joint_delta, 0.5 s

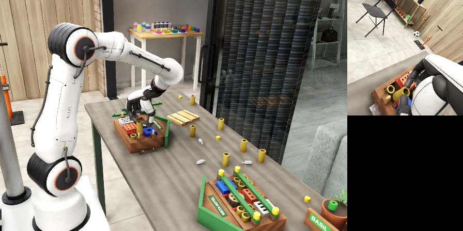R joints -22 10 108 15 83 -134, 431 291 108, 1 -1 -100, -44 90 -1, 8, tips 24 45 154, 25 85 156, 9 64 89, -14 60 80, -31 60 73. Torso joints 453. Base. Camera 16 -785 720, 42 79 -44, 89 -45 4

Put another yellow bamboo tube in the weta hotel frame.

R500520517521473476492t501507497i501493497m500499500r500499500l500500500 B500500500
